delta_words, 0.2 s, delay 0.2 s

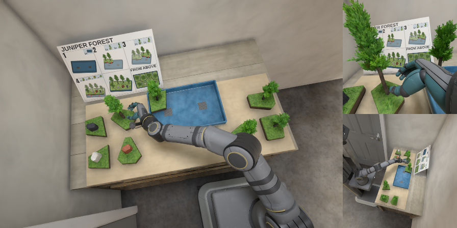R -248 846 343, -79 60 9, 11 0 99, 28, tips 13 19 105, 18 60 105, 3 60 105. Base. Camera 961, -7 93 36, 100 7 0

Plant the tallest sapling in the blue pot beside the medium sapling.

R left 6 down 3 away 1 tipaway 0 open 1t500499500i500500500m500500500 B500500500
